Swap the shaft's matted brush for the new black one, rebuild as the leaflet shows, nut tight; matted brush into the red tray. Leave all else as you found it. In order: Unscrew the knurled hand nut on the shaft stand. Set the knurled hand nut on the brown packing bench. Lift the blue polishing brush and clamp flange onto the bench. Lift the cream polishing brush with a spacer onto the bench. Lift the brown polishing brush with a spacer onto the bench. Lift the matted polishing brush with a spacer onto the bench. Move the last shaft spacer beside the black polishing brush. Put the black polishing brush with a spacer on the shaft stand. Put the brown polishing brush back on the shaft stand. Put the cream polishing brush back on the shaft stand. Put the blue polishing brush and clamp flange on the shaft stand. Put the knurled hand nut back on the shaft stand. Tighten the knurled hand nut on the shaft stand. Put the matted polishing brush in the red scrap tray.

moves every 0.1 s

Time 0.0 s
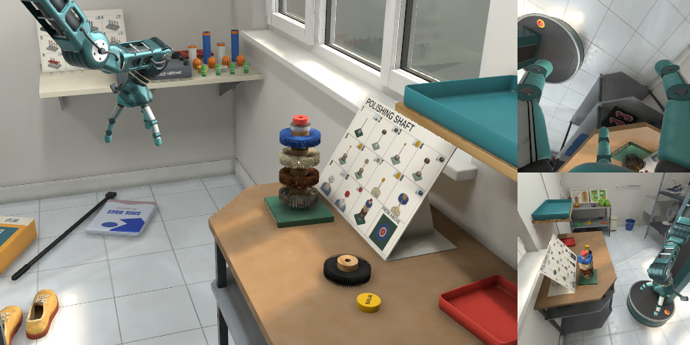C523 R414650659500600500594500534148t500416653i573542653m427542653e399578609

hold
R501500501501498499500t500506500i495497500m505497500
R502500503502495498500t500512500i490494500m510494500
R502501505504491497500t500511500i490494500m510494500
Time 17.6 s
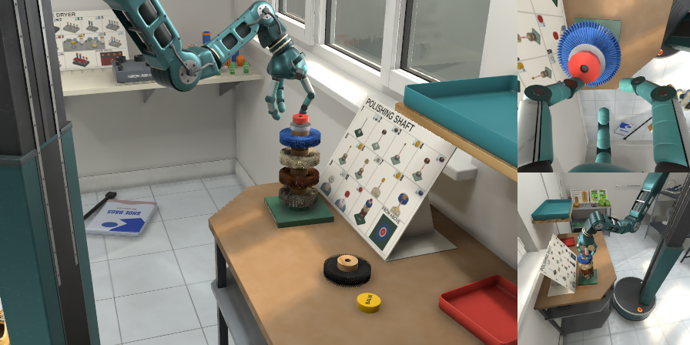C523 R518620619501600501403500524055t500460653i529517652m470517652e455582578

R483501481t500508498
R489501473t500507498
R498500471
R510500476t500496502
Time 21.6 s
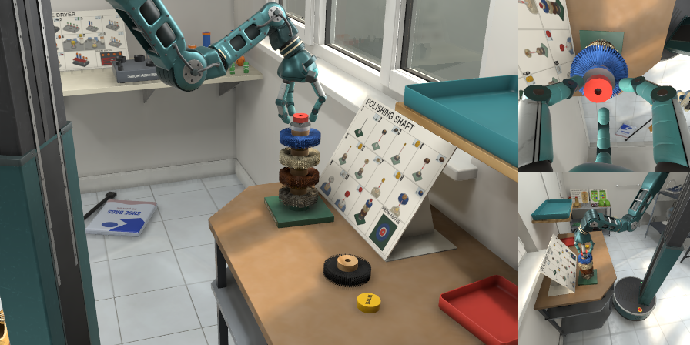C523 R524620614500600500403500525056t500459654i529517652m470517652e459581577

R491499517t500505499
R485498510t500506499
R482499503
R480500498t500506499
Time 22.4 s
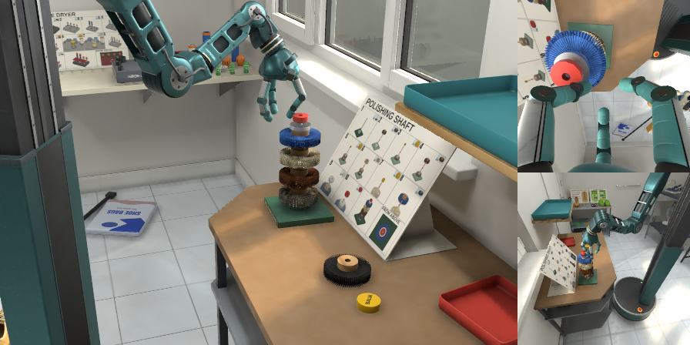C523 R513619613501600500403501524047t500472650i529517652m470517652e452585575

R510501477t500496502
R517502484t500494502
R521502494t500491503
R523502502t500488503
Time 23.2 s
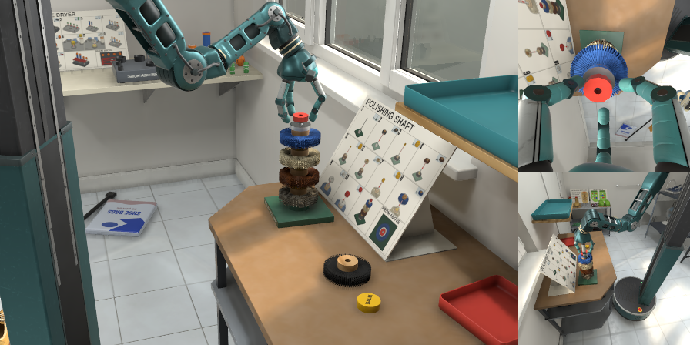C523 R524620614500600500403500525056t500459653i529517652m470517652e459581577

R491499516t500504499
R485498511t500506499
R482499504
R481500498t500506499
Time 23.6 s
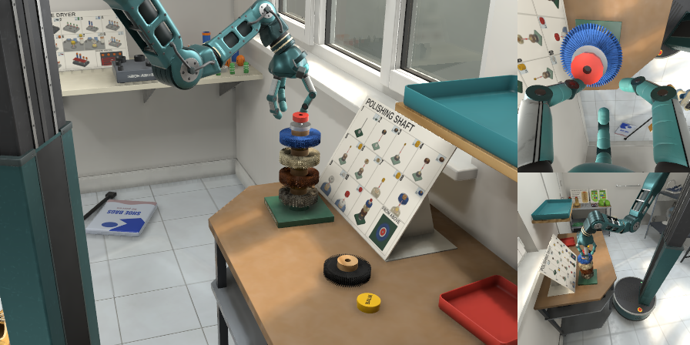C523 R519619619500600500403500524053t500463653i529517652m470517652e457581579

R483502490t500504499
R485502482t500504499
R493501476
R501500474t500496501
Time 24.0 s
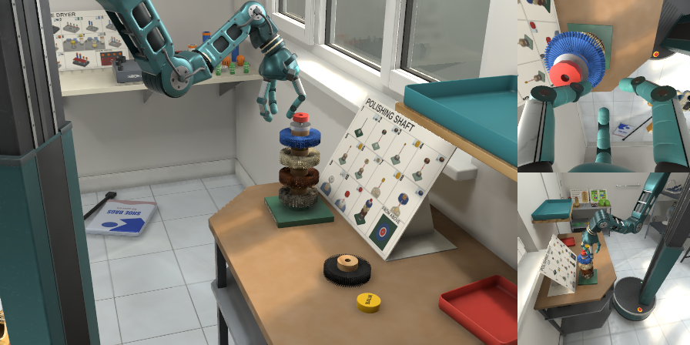C523 R513619614500600500403500524047t500472651i529517652m470517652e452585575

R510500479t500494502
R517501486t500492503
R522501495t500491503
R523501502t500490503
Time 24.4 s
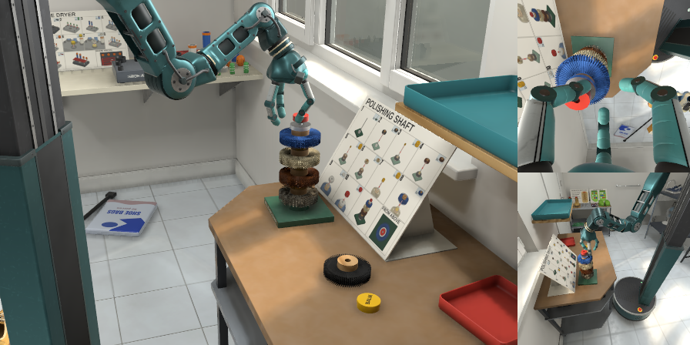C523 R519619606500600499403500525050t500469652i529517652m470517652e454585572

R521500511t500490502
R516501516t500495501
R514501511t500498500
R512501502t500503499
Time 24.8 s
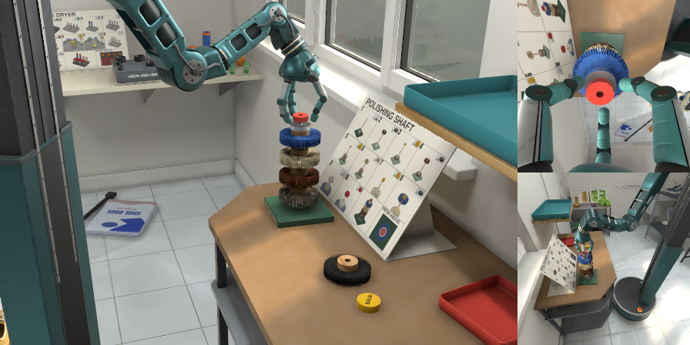C523 R526620612500600500403500525055t500461654i529517652m470517652e459581576

R508500496t500505499
hold
hold
hold
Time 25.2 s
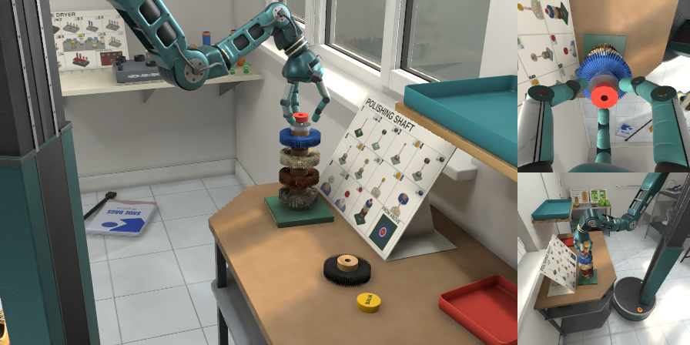C523 R527620611500600500403500525052t500465653i529517652m470517652e460581576

Rt500504500i498499500m502499500
Rt500509500i493496500m507496500
Rt500513500i490494500m510494500
Rt500511500i490494500m510494500
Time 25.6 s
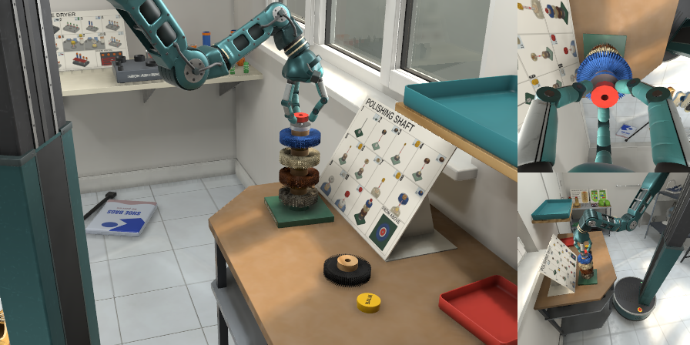C523 R527620611500600500403500525036t500475653i523513653m477513653e460581576

Ri495497500m505497500
Rt500504498i496498498m503498498
Rt500509496i490494495m510494495
Rt500514493i483490491m516491492
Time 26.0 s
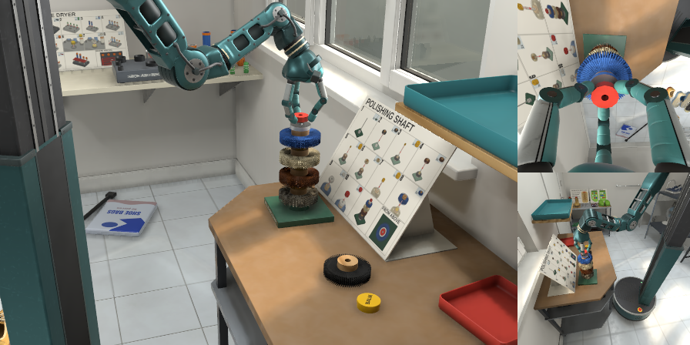C523 R527620611500600500403500525034t500476653i523513653m478513653e460581576

Rt500515493i482490491m517490492
R500498500
R499496500500498500500
R500497500500489500500
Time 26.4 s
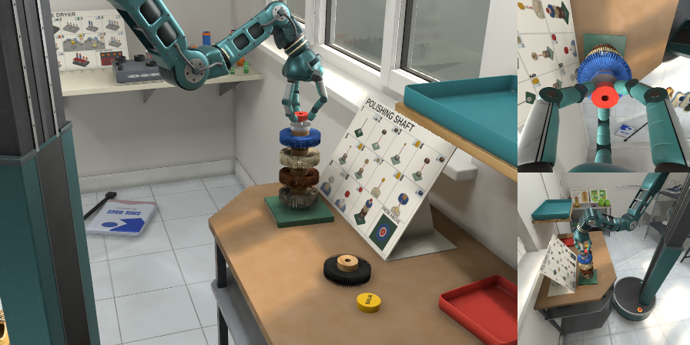C523 R527619611500600500402500522032t500476653i522513652m479512652e460581576

R500499500500479500500
R500500500500474500500
R500499500500473500500
R500500500501472500500
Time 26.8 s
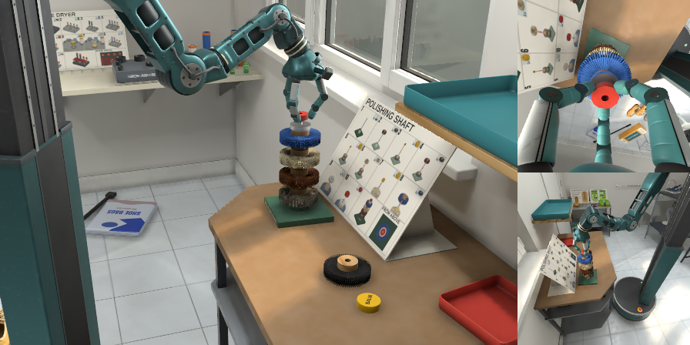C523 R527619611500600500401500485032t500477652i522513652m479512652e459582573

R500500500501474500500
R500500499500484500500
R500499500500494499500
Rt500512495i485491493m514492493
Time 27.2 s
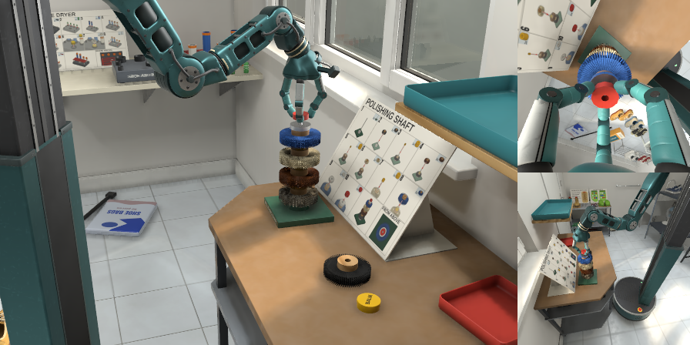C523 R527619611501600500406501466032t500477652i522513652m479512652e459583571

Rt500510497i488493495m512494495
R500500500
Rt500510496
R500500499
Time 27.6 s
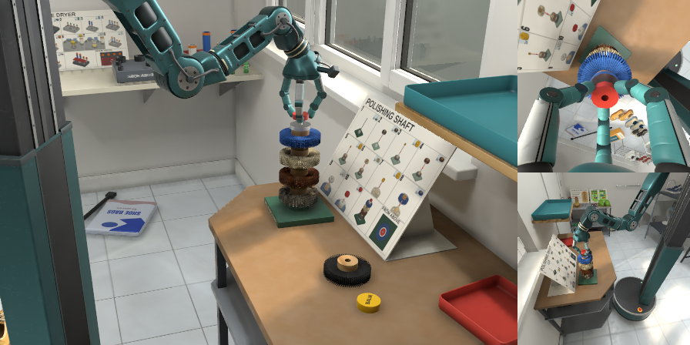C523 R527619611501600500406501466033t500476653i522513653m479512652e458584571

R499500498
hold
R499500499500500501500
Rt500512495i486492493m513493494
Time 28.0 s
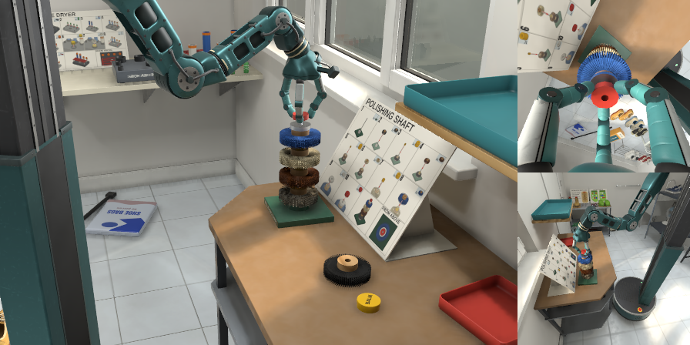C523 R527619611500600500406500466033t500476653i522513653m479512652e458584570

Rt500511495i487492494m512493494
R499497499t500513495i484491493m515492493
R499492499t500514494i483490492m517491492
R496487502500502500500
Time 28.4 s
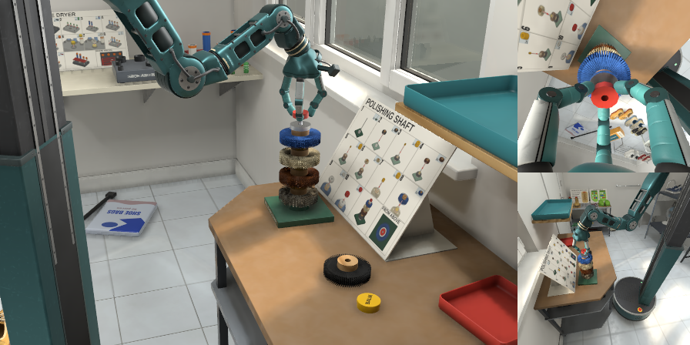C523 R527618611500600500406500466033t500476653i522513652m479512652e459583571

R491483506500504500500
R483486514500508500500
R474494522500513500500
R468506527500516500500
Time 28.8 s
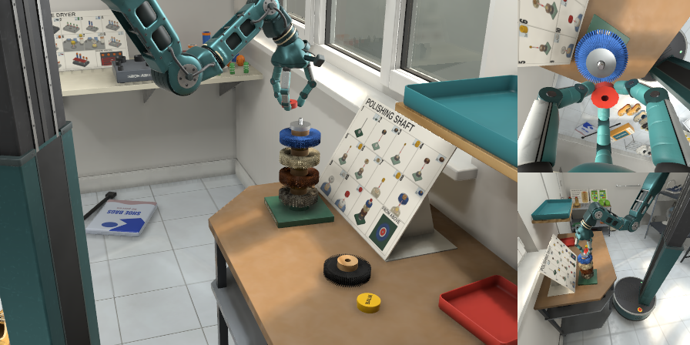C523 R521613616500600501403500477032t500476652i522513652m479512652e457583574

R467517528499517500500
R470527525499515500500
R475535521500513500500
R479541517500511500500
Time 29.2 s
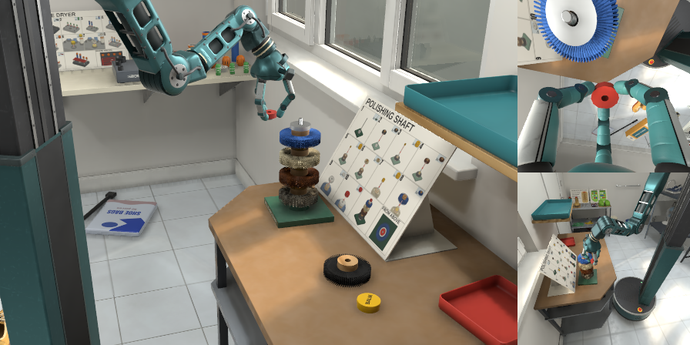C523 R507625627500600500400500501032t500476652i522513652m479512652e450584578

R481543516500510500500
R482542516501510500500
R483537515501509500500
R486529512500507500500
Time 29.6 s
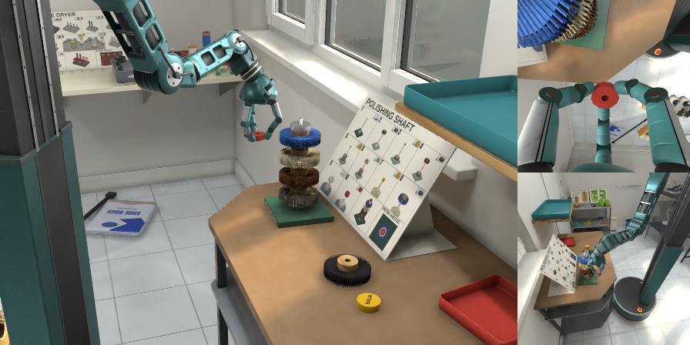C523 R500642633500600500401500514032t500476652i522513652m479512652e446585580

R491519508500504500500
R495510503
R498504500501501500500
hold
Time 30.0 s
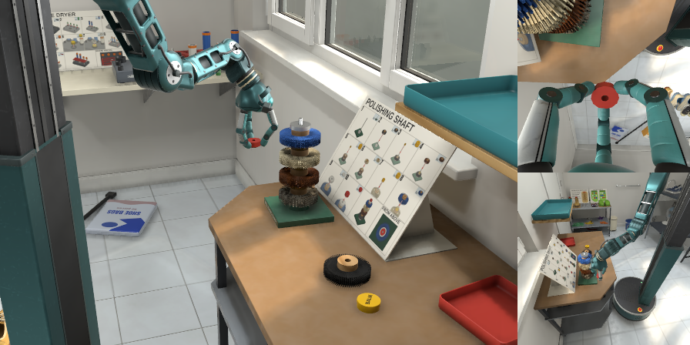C523 R498646635500600500402500517032t500476652i522513652m479512652e445584582

hold
hold
R500502500
R500508500e501508501
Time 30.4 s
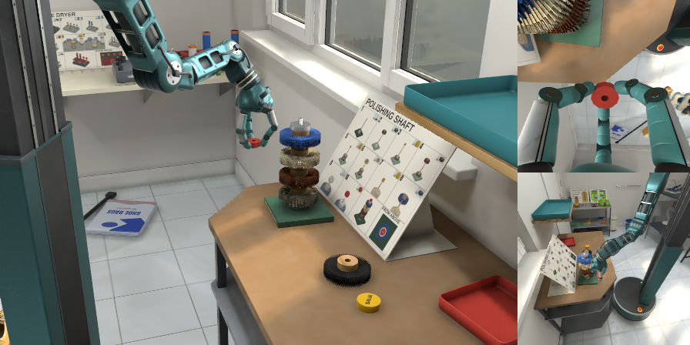C523 R498646635500600500402500517032t500476652i522513652m479512652e445584582

R500517500e501517501
R500524500e500522501
R501526500e501521501
R500523500e500521501
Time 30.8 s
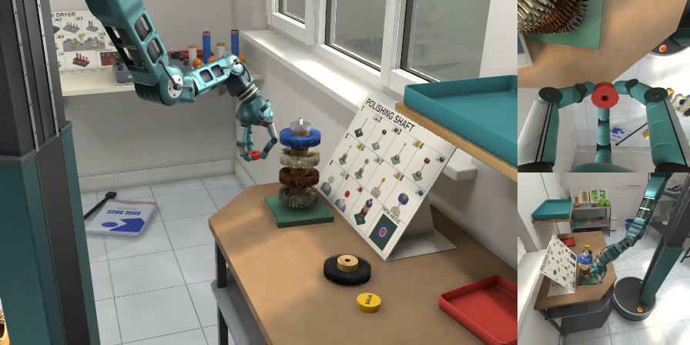C523 R498656635500600500401500517032t500476652i522513652m479512652e446592582

R500521500e500521500
R500519500e500521500
R500514500e500521500
R500506500
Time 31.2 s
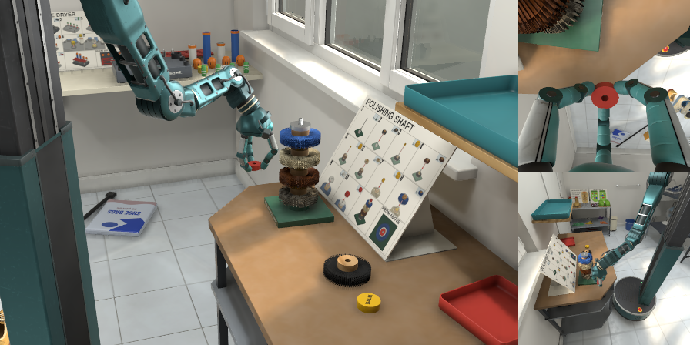C523 R498663635500600500402500517032t500476652i522513652m479512652e446600582

hold
hold
hold
hold
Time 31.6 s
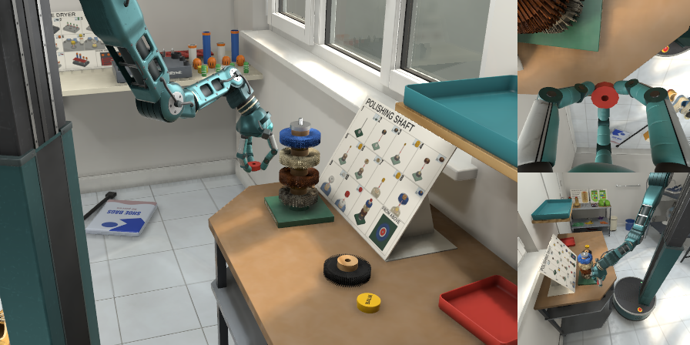C523 R498663635500600500402500517032t500476652i522513652m479512652e446601582

R500505500
R500510500
R500520500499500500500
R500527500
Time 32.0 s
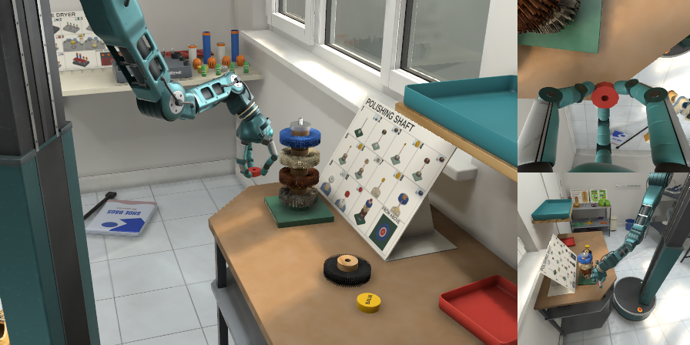C523 R498668635500600500402500517032t500476652i522513652m479512652e446601582

R500530500
R500527500
R500523500500501500500
R500518500
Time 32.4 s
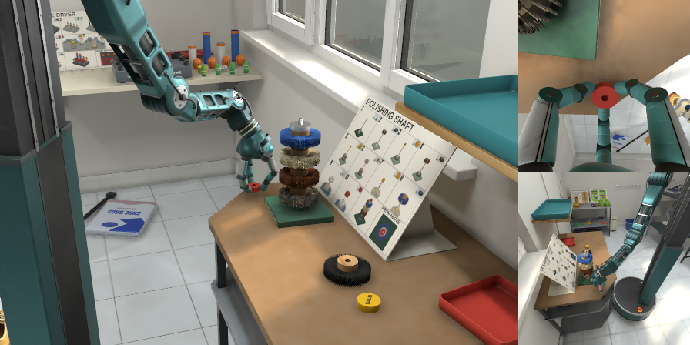C523 R498680635500600499402500518032t500476652i522513652m479512652e448599586

R500512500
R500508499t500510496i487492494m513493494
R500504500t500503499i495497498m505498498
Rt500499500i501500500m499500500
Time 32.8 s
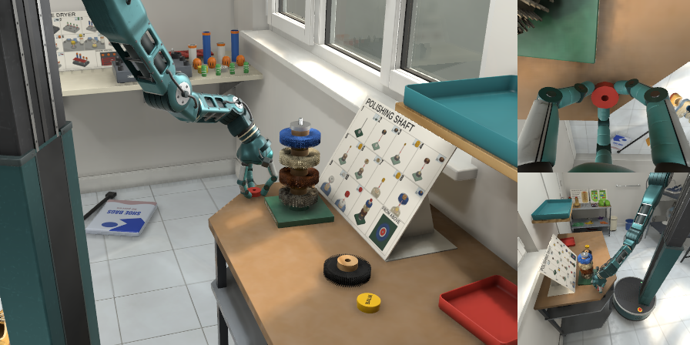C523 R498683635500600499402500518034t500476653i522513653m478513652e449598587

Rt500499500m499501500
Rt500498500i501501500m499501500
Rt500498500i502501500m498501500
Rt500494500i505503500m495503500
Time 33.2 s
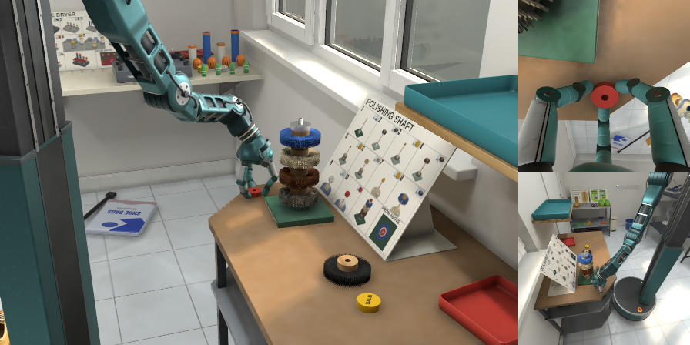C523 R498683635500600499402500518038t500473653i524514653m476514653e449598587

Rt500492500i506504500m493504500
Rm495503500
Ri502501500
hold
